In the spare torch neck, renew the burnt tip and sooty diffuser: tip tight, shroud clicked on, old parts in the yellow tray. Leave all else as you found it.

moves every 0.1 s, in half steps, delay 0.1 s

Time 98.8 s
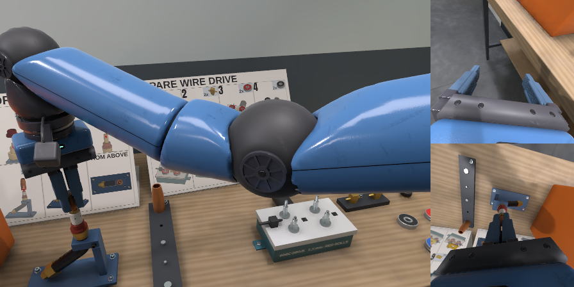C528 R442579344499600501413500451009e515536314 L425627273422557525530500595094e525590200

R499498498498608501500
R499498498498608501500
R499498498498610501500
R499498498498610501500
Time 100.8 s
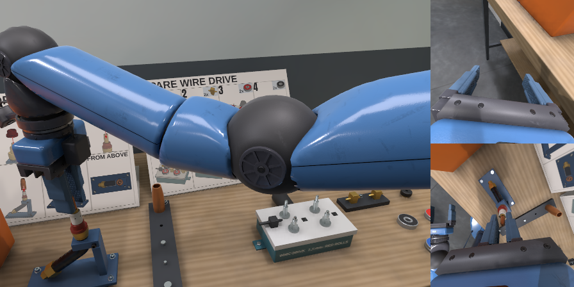C528 R442579344500600500518500598019e515535314 L425627273422557525530500595094e525590200

R502500501500474500500
R502500501500430500500
R500500500500400500500
R500500500502392501500
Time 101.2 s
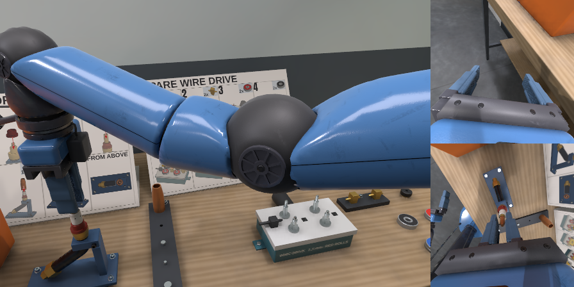C528 R442579344500600500484500599019e515535314 L425627273422557525530500595094e525590200

R501500498501390502500
R501500498500390500500
R500498500500390500500
R500498500502390501500
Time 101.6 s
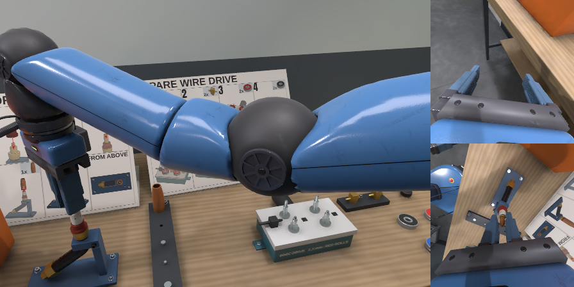C528 R442579344499600500416500554019e515536314 L425627273422557525530500595094e525590200

R502500501502390501500
R500498500502392501500
R500498500500390500500
R500500500500390500500
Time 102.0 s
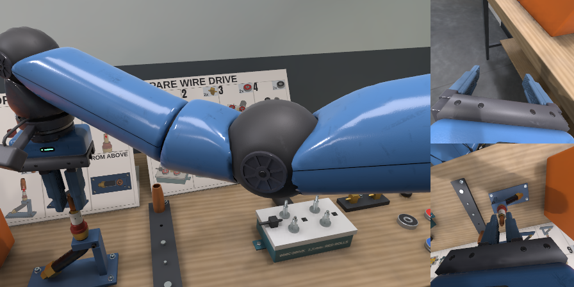C528 R442579344499600500403499474019e516536314 L425627273422557525530500595094e525590200

R500500500502390501500
R500500500502390501500
R500498500500390500500
R500498500500390500500
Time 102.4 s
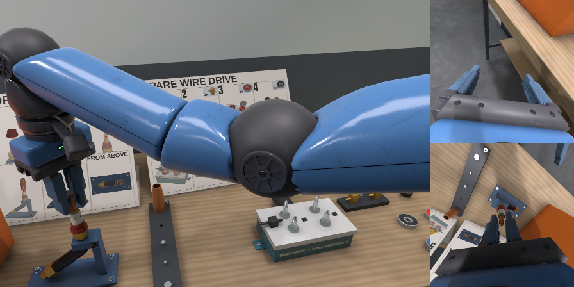C528 R442579344499600500455499411019e516536314 L425627273422557525530500595094e525590200

R502500501502390501500
R502500501502390501500
R500500500502390501500
R500498500502390501500
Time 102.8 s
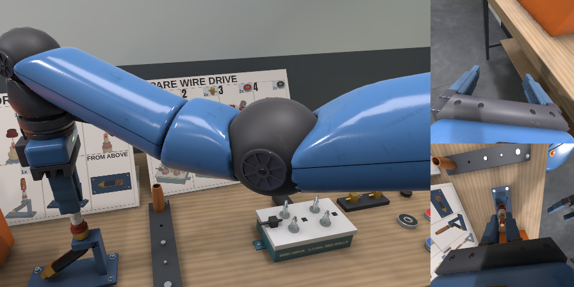C528 R442579344499600499536500407019e516536314 L425627273422557525530500595094e525590200

R501498498500390500500
R501498498500390500500
R500500500501390502500
R502502501501390502500
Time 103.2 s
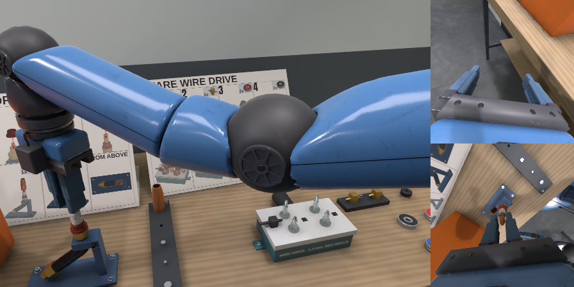C528 R442579344499600499593500464019e515535314 L425627273422557525530500595094e525590200

R502500501502416501500
R500498500500460500500
hold
hold
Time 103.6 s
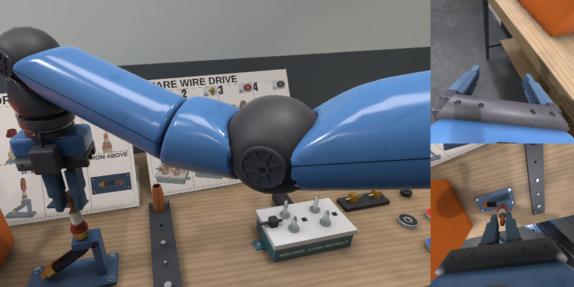C528 R442579344499600499599501513019e515535314 L425627273422557525530500595094e525590200

hold
R500500500500500500482
hold
hold
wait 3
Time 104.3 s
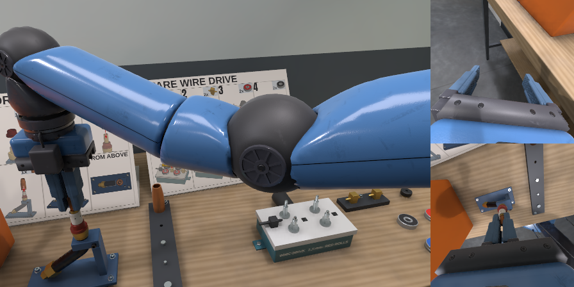C528 R443579344499600498599501513009e515535314 L425627273422557525530500595094e525590200

R498500499500526500500
R498500499500570500500
R498500499500600500500
R498500499500610500500
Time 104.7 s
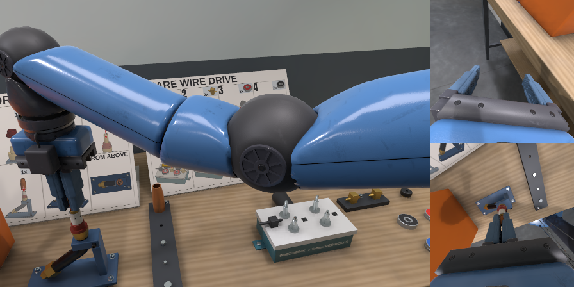C528 R443579344499600499599500488009e515535314 L425627273422557525530500595094e525590200

R498500499498610499500
R498500499498610499500
R498500499500610500500
R498500499500610500500
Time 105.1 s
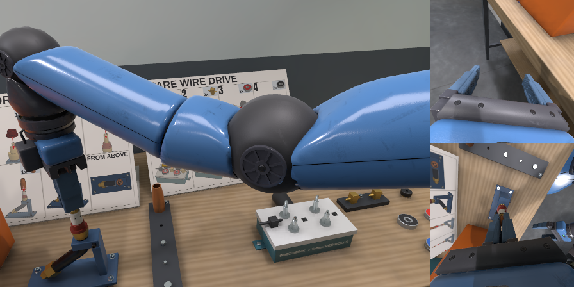C528 R442579344499600499549500413009e515536314 L425627273422557525530500595094e525590200

R498500499498608501500
R498500499498610501500
R498500499498610499500
R498500499498610499500
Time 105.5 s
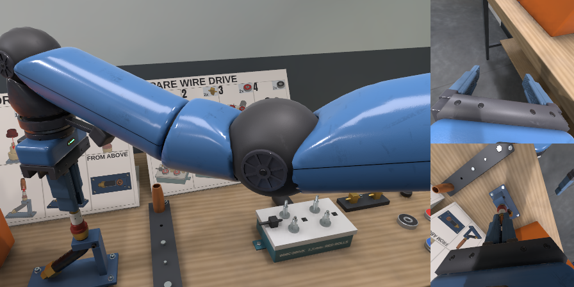C528 R442579344499600500478499402009e516536314 L425627273422557525530500595094e525590200

R498500499498610501500
R498500499498610501500
R498500499498610501500
R498500499498608501500
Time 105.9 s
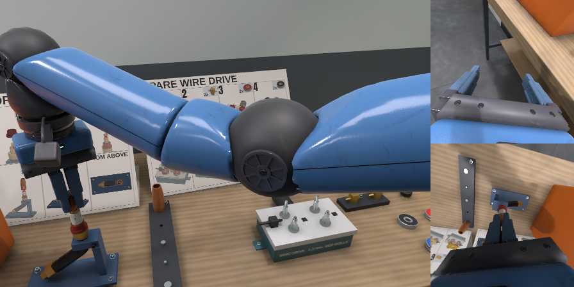C528 R443579344499600500413499451009e515536314 L425627273422557525530500595094e525590200

R498500499498608501500
R498500499498610501500
R498500499498610501500
R498500499498610501500
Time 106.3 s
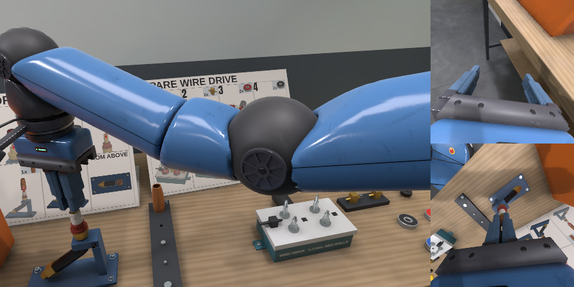C528 R443579344500600500409500541009e515535314 L425627273422557525530500595094e525590200

R498500499499610502500
R498500499499610502500
R498500499498610499500
R498500499498610499500
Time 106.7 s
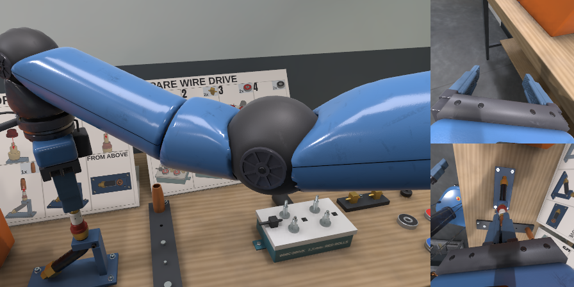C528 R443579344500600500459500591009e515536314 L425627273422557525530500595094e525590200

R498500499499586502500
R498500499499542502500
hold
hold
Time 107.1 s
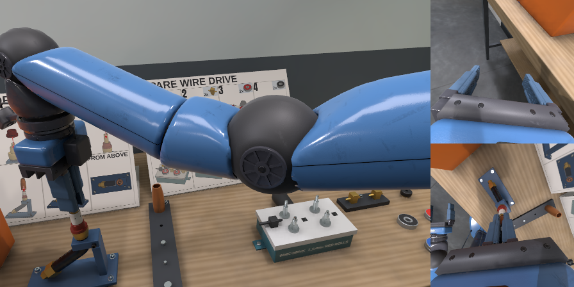C528 R443579344500600500518500598009e515535314 L425627273422557525530500595094e525590200

R498500499500498500514
R498500499500498500510
hold
hold
